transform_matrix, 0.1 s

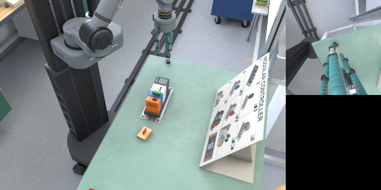R 274 328 82, 1 3 -100, 61 79 3, 46. Camera 981 -504 934, -49 47 -74, 71 71 -3
matrix: -0.793 0.609 0.010 0.274 0.609 0.793 0.029 0.328 0.009 0.029 -1.000 0.082; gripper: 0.046

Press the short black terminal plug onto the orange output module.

matrix: -0.803 0.596 0.016 0.273 0.597 0.802 0.026 0.330 0.002 0.031 -1.000 0.073
